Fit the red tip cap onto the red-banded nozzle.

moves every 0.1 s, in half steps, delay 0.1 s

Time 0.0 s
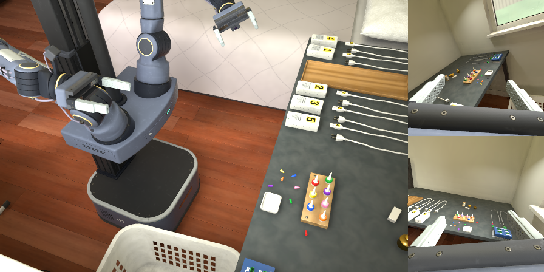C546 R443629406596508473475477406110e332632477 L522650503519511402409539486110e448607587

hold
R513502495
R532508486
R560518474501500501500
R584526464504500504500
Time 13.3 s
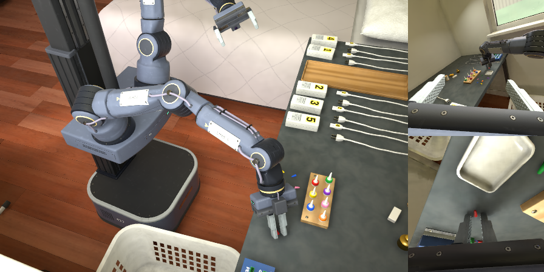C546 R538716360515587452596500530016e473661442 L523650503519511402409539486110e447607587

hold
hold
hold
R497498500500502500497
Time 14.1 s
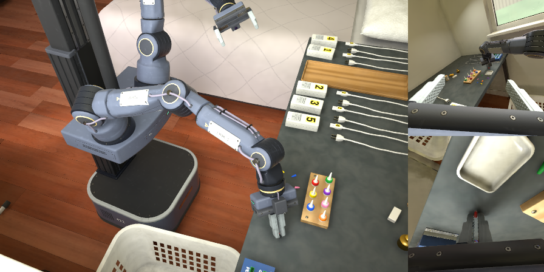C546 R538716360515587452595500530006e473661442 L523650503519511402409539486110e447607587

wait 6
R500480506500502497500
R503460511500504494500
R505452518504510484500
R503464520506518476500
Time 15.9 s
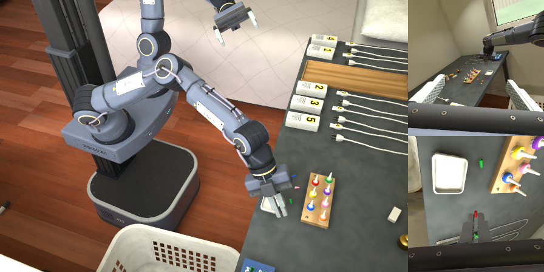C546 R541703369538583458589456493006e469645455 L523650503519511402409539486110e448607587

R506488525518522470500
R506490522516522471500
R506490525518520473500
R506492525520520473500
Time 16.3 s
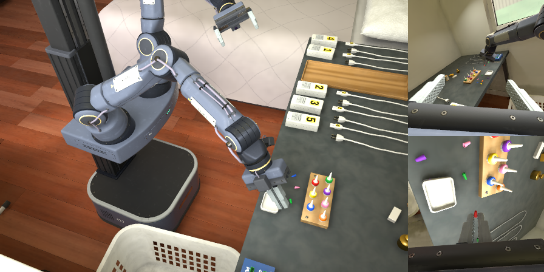C546 R542701374548579461576441473006e467640458 L523650503519511402409539486110e448607587

R508492527520520473500
R508492527520520473500
R508494527523520472500e487484507
R508494527523520472500
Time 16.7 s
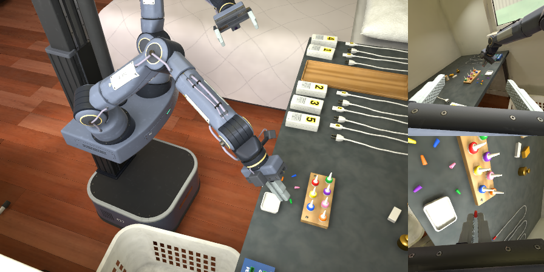C546 R544700380557574465558433454006e464635460 L523650503519511402409539486110e448607587

R506496525523518475500
R508494527525516474500
R508494527526516475500
R509496525526516475500
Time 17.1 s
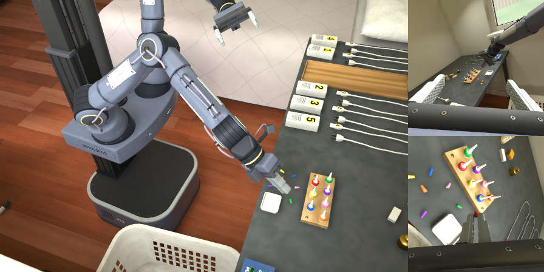C546 R546699385566569470539434435006e460631459 L523650503519511402409539486110e447607587

R509496525526516475500
R508498524528516477500
R506498525529516475500e485488486
R506498522529514475500
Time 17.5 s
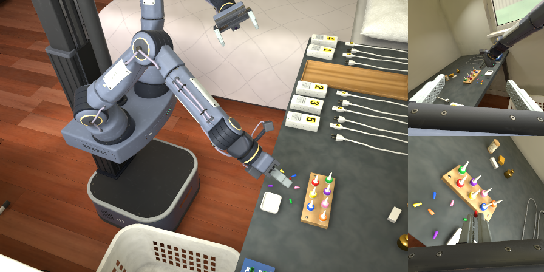C546 R548699390574562475520444420006e457627456 L523650503519511402409539486110e447607587

R506498522530514476500
R506498520531512479500
R508498521531512479500
R506498517531512479500
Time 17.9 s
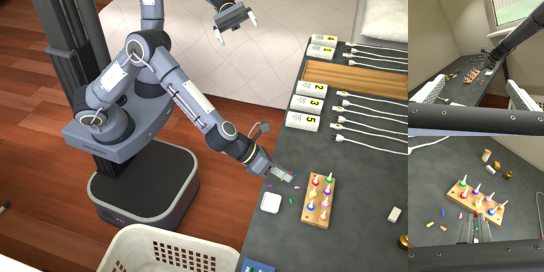C546 R550699395581555480504461408006e454626452 L523650503519511402409539486110e447607587

R506498517532510478500
R505500515531508479500e501504487
R503500514529508481500
R503500514529508484500
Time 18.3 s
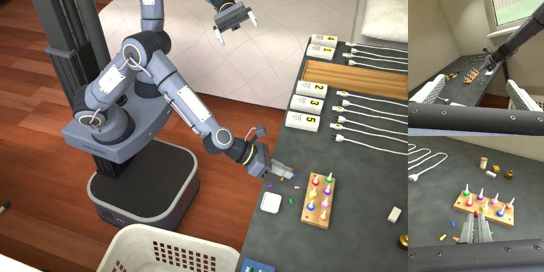C546 R551699398587547486493483402006e453626449 L523650503519511402409539486110e447607587

R502500510524506487500
R502500507518504490500
R502500507
hold
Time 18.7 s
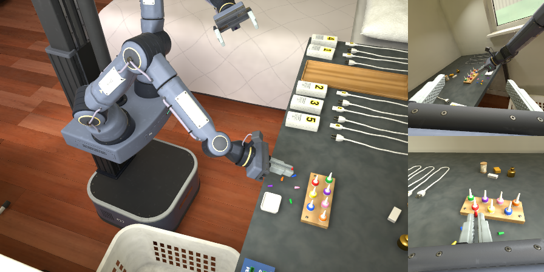C546 R552700400590541489488500401006e453626447 L523650503519511402409539486110e447607587

hold
hold
R514498497
R532498495
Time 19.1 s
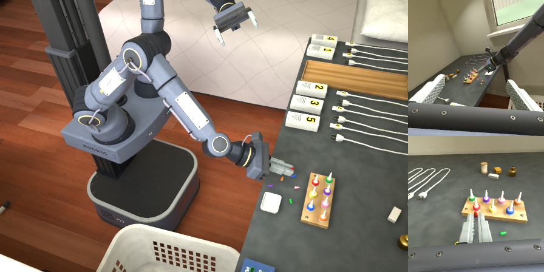C546 R552700400590541489488500401006e454627447 L523650503519511402409539486110e447607587

R551500493497500500500
R559498493496500502500
R559500493493500502500e534538502
R552502491493500502500
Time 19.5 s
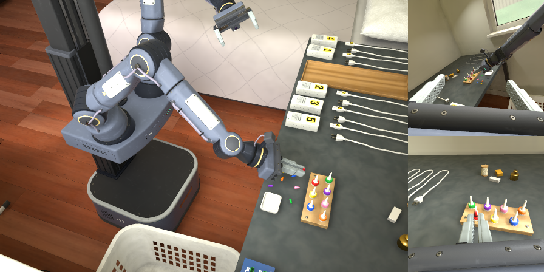C546 R563700399590542488488498401006e459633446 L523650503519511402409539486110e447607587

R534508493492500503500
R517510497492500503500
R504508498493500502500
hold
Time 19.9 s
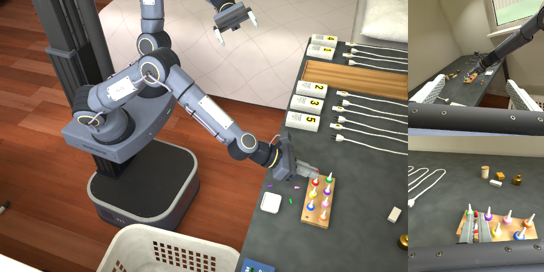C546 R570702398589543486489492401006e463638447 L523650503519511402409539486110e447607587

hold
hold
R499502501
R500506500
R500508500504500498500
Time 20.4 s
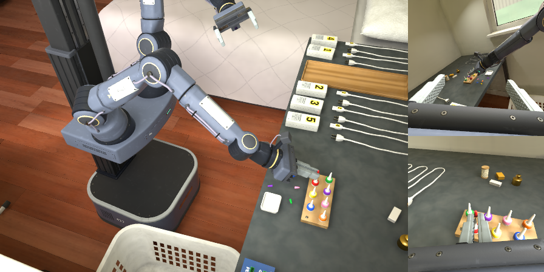C546 R570703398589543486489491401006e463638447 L523650503519511402409539486110e447607587

R497506500507500498500
R497506500510502498500
R497504500510502498500
R497504500510500498500
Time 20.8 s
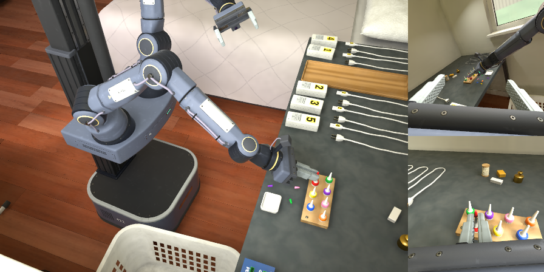C546 R570704398590543487488496401006e463639445 L523650503519511402409539486110e447607587

R497504500
R497504500503500500500
hold
hold
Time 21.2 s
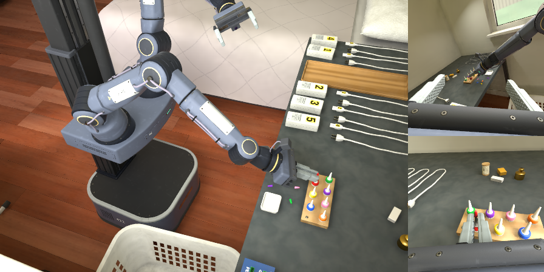C546 R570705398590542489488500401006e463639444 L523650503519511402409539486110e447607587

hold
R497502500501500501500
R497504500
R497506500500500503500
R497508500
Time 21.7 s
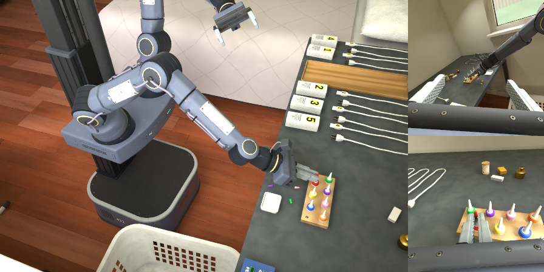C546 R570706398590543489488500401006e463640444 L523650503519511402409539486110e447607587

R497510500500500503500
R497512500
R497514500500500503500
R497516500
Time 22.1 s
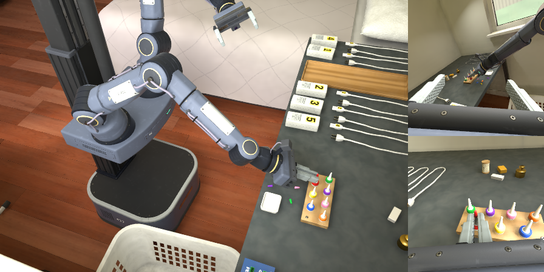C546 R570706398589543489488500401006e464640444 L523650503519511402409539486110e447607587

hold
hold
R497504500
R497500500500500503509
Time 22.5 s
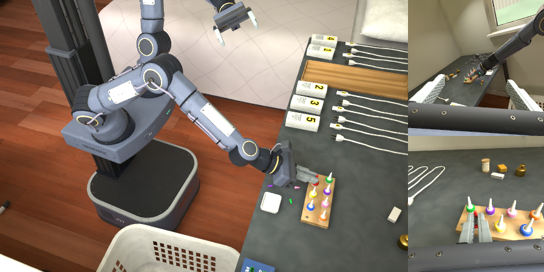C546 R570707398589544489488500401006e464641444 L523650503519511402409539486110e448607587

R497498500
hold
hold
hold
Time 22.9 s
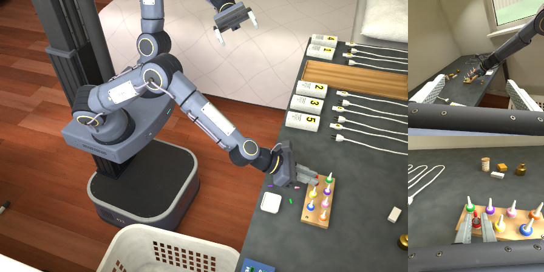C546 R570707398589545489488500401015e464640444 L523650503519511402409539486110e447607587

hold
R497496500
R493488502
R486474503500500500525
R470454505e478464512
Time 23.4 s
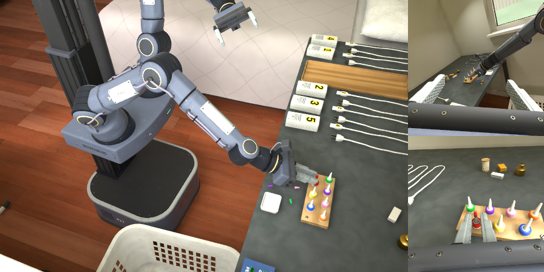C546 R569705398589545489488500401015e462638444 L523650503519511402409539486110e447607587

R456440506e464448515
R448438509e457444514
R446444507e454446511
R451454509e456456508
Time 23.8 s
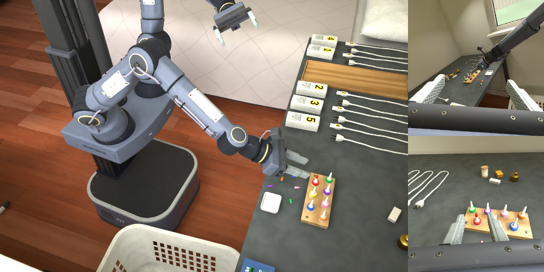C546 R559693400589545489488500401040e454627447 L523650503519511402409539486110e447607587

R459462505e465466505
R476480502
R490492502
hold
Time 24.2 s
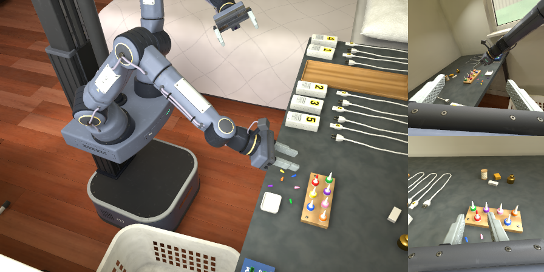C546 R554689400589545489488500401040e449622448 L523650503519511402409539486110e447607587

hold
hold
hold
R499496499
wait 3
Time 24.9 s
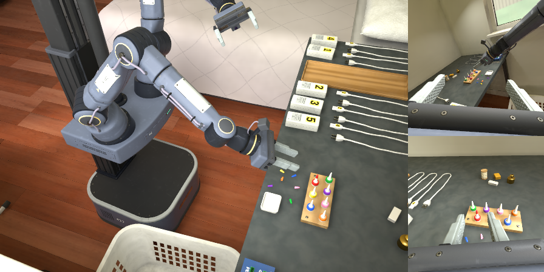C546 R554688400589545489488500401040e449622448 L523650503519511402409539486110e447607587

hold
hold
hold
hold
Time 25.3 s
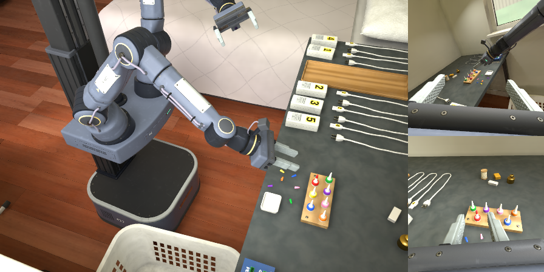C546 R554688400589545489488500401040e449622448 L523650503519511402409539486110e447607587

hold
hold
hold
hold
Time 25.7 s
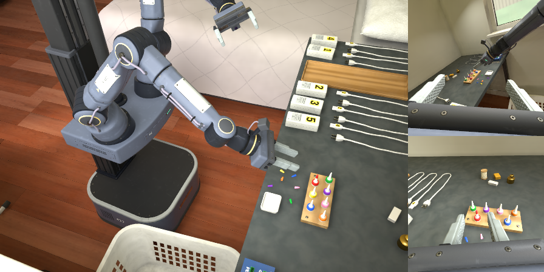C546 R554688400589545489488500401040e449622448 L523650503519511402409539486110e447607587

done
